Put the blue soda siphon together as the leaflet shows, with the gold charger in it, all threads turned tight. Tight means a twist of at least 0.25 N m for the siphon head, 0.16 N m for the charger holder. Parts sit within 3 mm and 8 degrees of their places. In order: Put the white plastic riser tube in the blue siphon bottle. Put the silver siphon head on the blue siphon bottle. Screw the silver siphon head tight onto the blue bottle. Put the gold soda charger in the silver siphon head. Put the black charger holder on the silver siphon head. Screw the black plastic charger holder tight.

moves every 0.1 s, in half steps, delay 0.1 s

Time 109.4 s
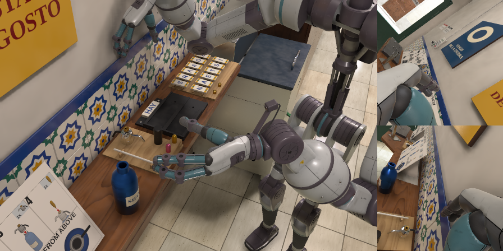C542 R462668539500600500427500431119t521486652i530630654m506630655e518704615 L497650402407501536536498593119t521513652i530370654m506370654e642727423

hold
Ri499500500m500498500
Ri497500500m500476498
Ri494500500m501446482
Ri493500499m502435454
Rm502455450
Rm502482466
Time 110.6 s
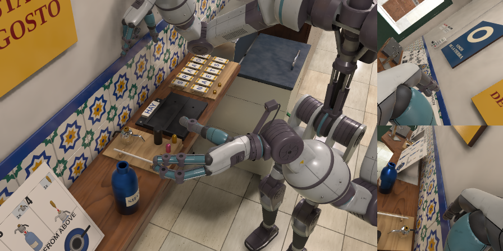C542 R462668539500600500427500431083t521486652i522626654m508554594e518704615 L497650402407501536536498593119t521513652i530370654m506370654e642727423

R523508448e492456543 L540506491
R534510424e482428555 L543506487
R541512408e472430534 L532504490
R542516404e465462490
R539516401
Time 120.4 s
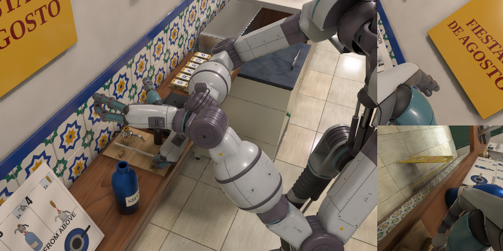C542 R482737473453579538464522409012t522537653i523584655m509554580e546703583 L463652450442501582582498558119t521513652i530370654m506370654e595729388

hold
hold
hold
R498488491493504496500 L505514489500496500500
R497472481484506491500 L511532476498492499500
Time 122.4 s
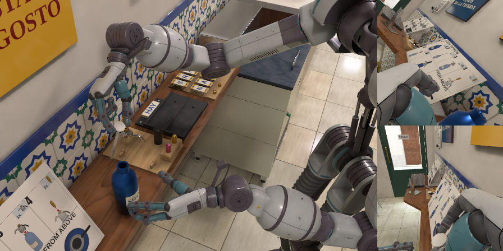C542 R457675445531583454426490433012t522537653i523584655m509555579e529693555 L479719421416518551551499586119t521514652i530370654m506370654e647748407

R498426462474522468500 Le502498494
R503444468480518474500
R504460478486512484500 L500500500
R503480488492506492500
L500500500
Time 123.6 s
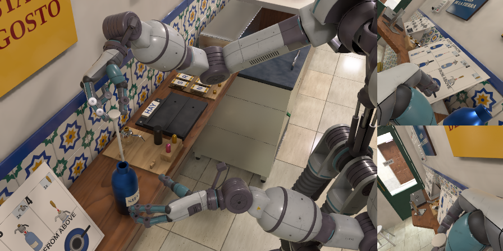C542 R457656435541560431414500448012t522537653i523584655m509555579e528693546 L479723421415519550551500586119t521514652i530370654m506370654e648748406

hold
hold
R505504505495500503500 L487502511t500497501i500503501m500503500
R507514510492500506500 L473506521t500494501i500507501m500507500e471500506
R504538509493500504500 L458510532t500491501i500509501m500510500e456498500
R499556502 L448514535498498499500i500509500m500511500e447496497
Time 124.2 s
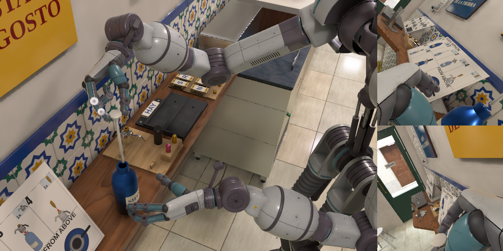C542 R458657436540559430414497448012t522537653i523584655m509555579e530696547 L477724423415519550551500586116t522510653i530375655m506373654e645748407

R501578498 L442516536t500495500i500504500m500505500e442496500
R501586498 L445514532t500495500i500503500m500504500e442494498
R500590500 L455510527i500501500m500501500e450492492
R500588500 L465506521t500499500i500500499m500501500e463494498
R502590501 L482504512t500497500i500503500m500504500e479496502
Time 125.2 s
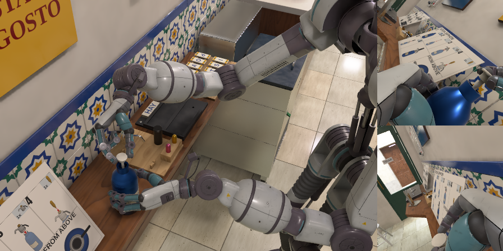C542 R458698436540558429414495448012t522537653i523584655m509555579e545714549 L460728433415520549550501587085t522495653i530390655m506390654e628746407

Lt500496500i500505500m500505500
R500500500 Lt500496500i500505500m500505500
Lt500501500i500505500m500501500
Lt500498500i500501500
Lt500493500i500503500m500502500
R499508498501500502500 Lt500488500i500505500m500503500
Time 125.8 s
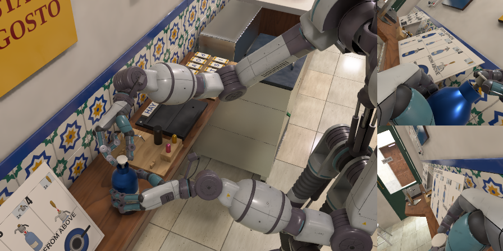C542 R458699436540558429414495449012t522537653i523584655m509555579e545715550 L460728433415520549550501587076t522492653i530397655m506395655e628746407

R499516498 Lt500487500i500507500m500504500
R499520498 Lt500487499i500508499m500505499
R500518500t501507499i501491498m500501500 Lm500506499
R500512500t500502500i500497500m500501500
Rt499500500i500501500m500499500 Li500508500
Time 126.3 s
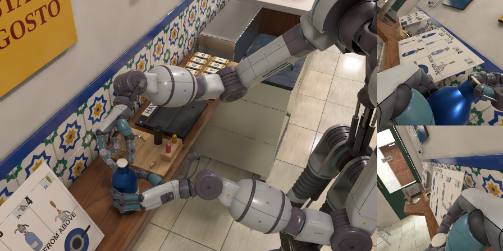C542 R458703436539559429414495448013t522536653i523584655m509555579e546716549 L460728433415520549550501587072t522490653i530397654m506396654e628746407

Rt499500500m500499500
Ri500501500
Rt499500500i500501500
Rt498499499i499502500
Rt498498499i500502500
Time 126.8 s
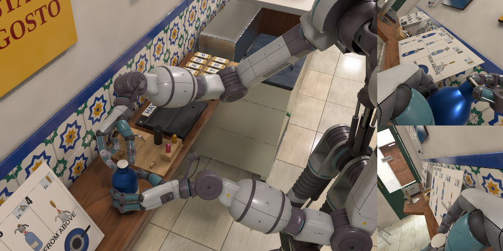C542 R458704436539559429414495448016t523534653i522586655m509555579e546716549 L460728433415520549550501587072t522490653i530397654m506396654e628746407

Ri500501500
hold
R500496500
R500482500t499494500i499504500m500500505
R500466500t500490501i499507500m500500507
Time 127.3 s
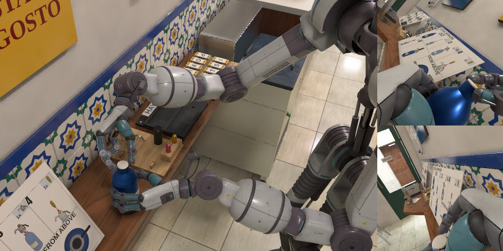C542 R458703436539559429414495448019t521532652i522587655m509555579e546716549 L460728433415520549550501587072t522490653i530397655m506396654e628746407

R500460500t500488501i499510500m500500507
R500464500m500500507
R500478500t500495500m500500507
hold
hold
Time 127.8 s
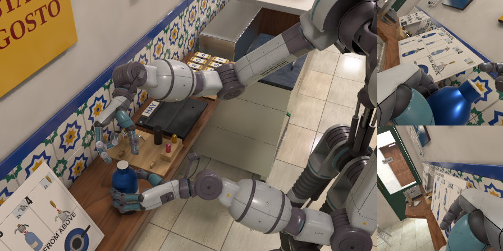C542 R458695436539559429414495449037t521518653i521598655m509554591e544713549 L460728433415520549550501587072t522490653i530397655m506396654e628746407

hold
hold
R501498498e487480530
Re477460558
Re473452565
R502502501e474450561
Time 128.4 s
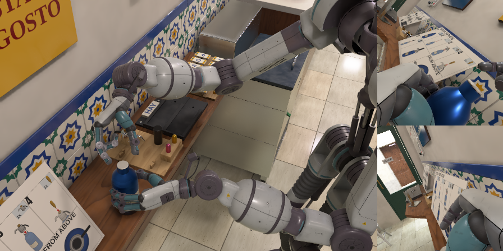C542 R458695436539559429414495448038t521518653i521598655m509554592e541709555 L460728433415520549550501587072t522490653i530398655m506396654e628746407

Re475446557
R500500500e475442553
Re474440549
R502502501e475440543
Re477438537
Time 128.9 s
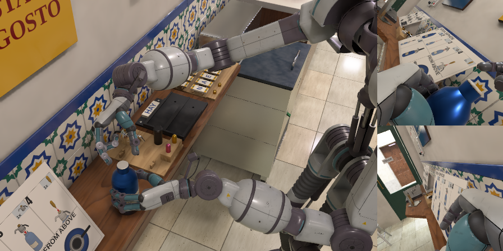C542 R458695436539559429414495449038t521518653i521598655m509554592e534694570 L460728433415520549550501587072t522490653i530397655m506396654e628746407

Re478438533
R500502500e477438529
Re478436525
R500500500500498500500e480436519
Re481436515
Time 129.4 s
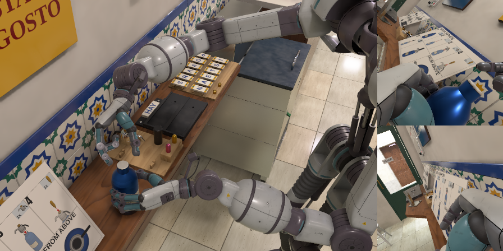C542 R458695435539559429414495449038t521518653i521598655m509554592e528677579 L460728433415520549550501587072t522490653i530397655m506396654e628746407

Re484440514
R499500502e489454509
hold
hold
hold
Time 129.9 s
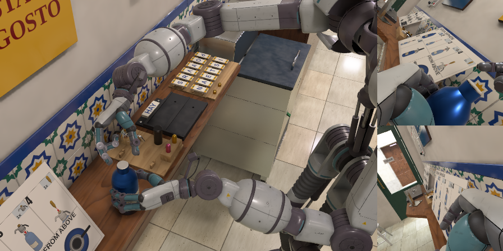C542 R458695436539559429414494449038t521518653i521598655m509554592e524664582 L460728433415520549550501587072t522490653i530397655m506396654e628746407

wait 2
Rt501499500i501502500m500500502
Rt500491501i503511501m499502516
Rt500482501i506520501m498519543
Rt501479500i507525498m499556555
Rt501480498i507516498m501569540
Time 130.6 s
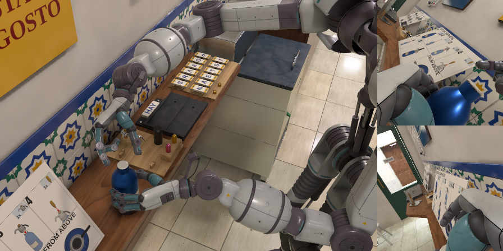C542 R458695436539559429415495448048t521512654i523606656m508555605e524664582 L460728433415520549550501587072t522490653i530397655m506396654e628746407

Rt500485498i506508499m502552515
Ri504503500m502523501
Rt500496499i502503499m501508499
hold
R500502506502500501500t500509502i501498500m500497500 Lt501483499i499510499m500506499
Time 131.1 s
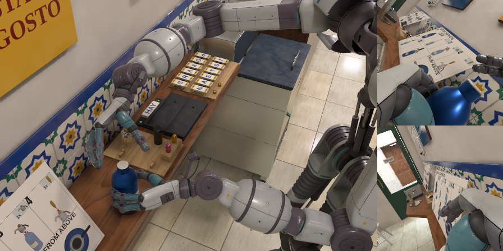C542 R458695436539559429415495448119t521486651i533628654m509629654e524664581 L460728433415520549550501587072t522490653i530397655m506396654e628746407

R502506521509498507500t500513502i501496500m500493500 Lt502474498i499516499m500509499
R504512543517492513500t500514501i501494499m500490500
R509520569525488522500t500512500i500495498m500489500 Lt502473497i500517498m500511498
R517530588532484528500t500510500m500489500e518460555
R521534595537482529500t500510500i500496499m500489500e519454557
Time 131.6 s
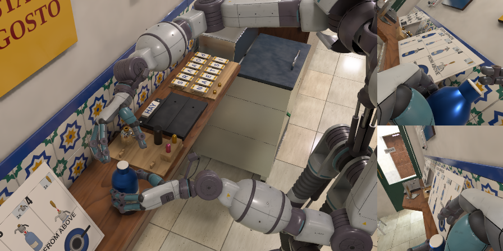C542 R459698445536570438418493444095t522502653i534616656m509619654e525660587 L460728433415520549550501587071t522489653i530398655m506397654e628746407

R519534595537482529500t500510500i500493500m500490500e520458554
R517540594537482529500t500509500i500490500m500490500e523466550
R509544592535484529500t500502500i500490500m500495500e525472544
R499544591534484528500t500502500i500490500m500495500e523478538
R491546591532484526500t500502500i500495500m500495500e520484533
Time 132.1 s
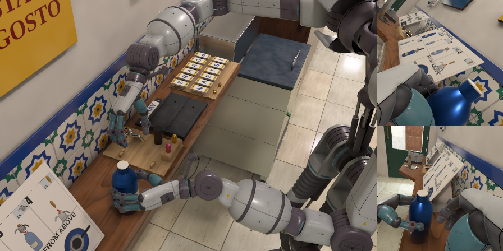C542 R462710473519594470430492429068t522516653i533605654m509603654e532650602 L460728433415520549550501587071t522489653i530398654m506397654e628746407

R479548590529486523500t500498500i500499500m501500500e517490528
R469546587528488520500t500506500i500497500m500497500e515494521
R462544583524490519500t500501500i500498500m500499500e512498516
R458540575520492516500t500504500i500497500m500497500e509500511
R467532557515494513500t500499500i501500500m500499500e505500505
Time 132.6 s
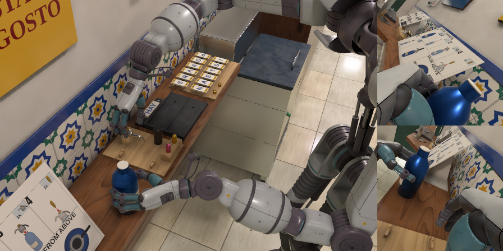C542 R454723498499600497441497420059t522519653i533598655m509599654e537648610 L460728433415520549550501587071t522489653i530398654m506397654e628746407

R478520535510496509500i500501500
R489508516505498504500i500501500m500501500
hold
hold
R500500500
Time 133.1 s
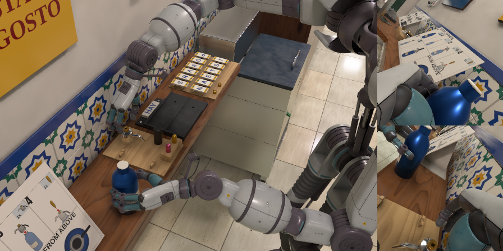C542 R449728507493600505443500418060t522518653i534598655m509598654e537648611 L460728433415520549550501587071t522489653i530398654m506397654e628746407

R500506500t500502500i500498500m500498500
R501518498502502501500t500504500
R502534499t500501500i500499500m500499500
R502546499
R502552499i500499500m500499500
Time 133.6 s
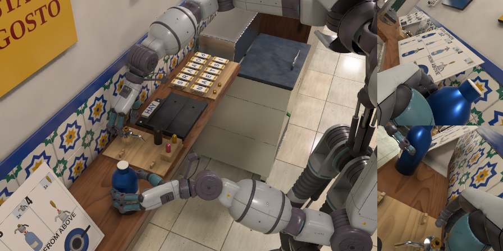C542 R449733507493600506443501418056t522520654i534597655m509597654e537650610 L460728433415520549550501587071t522489653i530398654m506397654e628746407

R500550500
R499538502
R500520500
hold
hold
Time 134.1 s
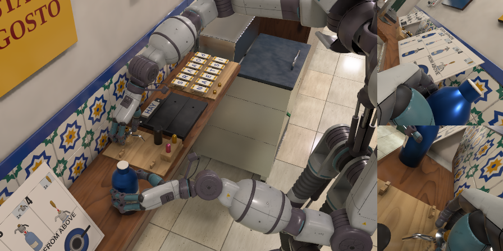C542 R449743507493600506443501418056t522519654i534596655m509596654e537655608 L460728433415520549550501587071t522489653i530398654m506397654e628746407

Rt500502500i500498500m500498500
Rt500505500i500495500m500495500
Ri500495500
Rt500505500i500495500m500495500
Rt500504500i500495500m500495500
Rt500504500i500495500m500495500
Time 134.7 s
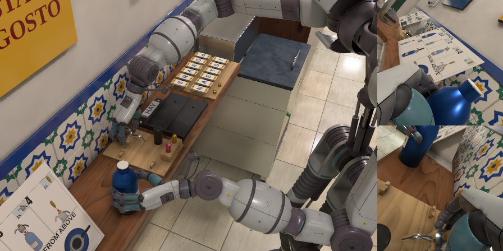C542 R449742507493600506443500418046t522524654i534590655m509591654e537655608 L460728433415520549550501587071t522489653i530398654m506397654e628746407

Rt500501500i500499500m500499500
Rt500507498i500498499m500498499
Rt500514497i499495499m500495498 Lt501473497
Rt501517496i499492498m500493497
R500496500
R500486500t501516497i499492499m499492498
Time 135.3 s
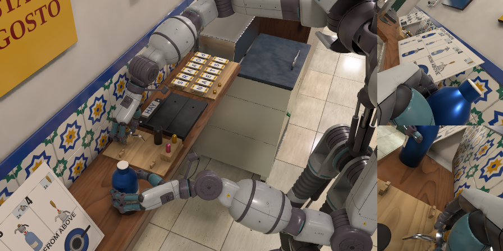C542 R449743507493600506443501418041t522527653i534588654m509588654e537655608 L460728433415520549550501587071t522489653i530398654m506397654e628746407

R500474500e499482504
R500466500
R500462500
R500468500
R500474500
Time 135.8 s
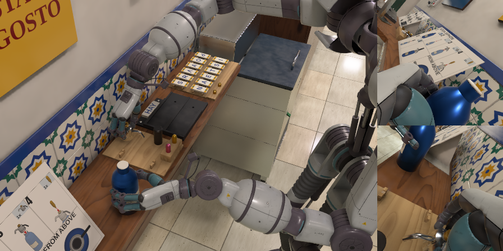C542 R449736507493600506443500418040t522527653i534588655m508588654e537652609 L460728433415520549550501587071t522489653i530398654m506397654e628746407

R500486500
hold
hold
R504488487
R510474472
